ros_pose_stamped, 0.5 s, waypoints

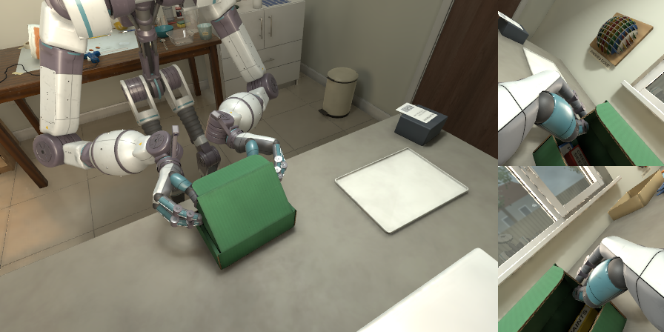R 689 -191 887, 90 35 -27, 39 -92 9, 5, tips 22 45 153, 30 72 155, 6 68 155. L 704 23 890, 88 -41 -25, -44 -90 -8, 0, tips 22 -46 153, 30 -67 155, 5 -64 154. Base. Camera 1101 -300 1420, -61 39 -69, 58 82 -5
right_pose: {position: {x: 0.6893, y: -0.1909, z: 0.8866}, orientation: {x: -0.774, y: -0.185, z: -0.600, w: 0.084}}
right_gripper: {position: 0.0047}
right_thumb: {thumb_x: 0.0220, thumb_y: 0.0446, thumb_z: 0.1533}
right_index: {index_x: 0.0298, index_y: 0.0715, index_z: 0.1550}
right_middle: {middle_x: 0.0062, middle_y: 0.0677, middle_z: 0.1554}
left_pose: {position: {x: 0.7039, y: 0.0229, z: 0.8903}, orientation: {x: 0.766, y: -0.201, z: 0.601, w: 0.108}}
left_gripper: {position: 0.0000}
left_thumb: {thumb_x: 0.0217, thumb_y: -0.0460, thumb_z: 0.1529}
left_index: {index_x: 0.0297, index_y: -0.0671, index_z: 0.1545}
left_middle: {middle_x: 0.0054, middle_y: -0.0641, middle_z: 0.1542}
base: {forward: 0.0000, left: 0.0000, turn_left: 0.000}

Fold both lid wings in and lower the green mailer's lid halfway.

right_pose: {position: {x: 0.6572, y: -0.1982, z: 0.8892}, orientation: {x: -0.780, y: -0.197, z: -0.587, w: 0.089}}
right_gripper: {position: 0.0399}
right_thumb: {thumb_x: 0.0214, thumb_y: 0.0260, thumb_z: 0.1530}
right_index: {index_x: 0.0298, index_y: 0.0898, index_z: 0.1544}
right_middle: {middle_x: 0.0062, middle_y: 0.0889, middle_z: 0.1543}
left_pose: {position: {x: 0.7043, y: 0.0203, z: 0.8890}, orientation: {x: 0.766, y: -0.205, z: 0.599, w: 0.111}}
left_thumb: {thumb_x: 0.0225, thumb_y: -0.0606, thumb_z: 0.1480}
left_index: {index_x: 0.0296, index_y: -0.0559, index_z: 0.1507}
left_middle: {middle_x: 0.0063, middle_y: -0.0598, middle_z: 0.1523}
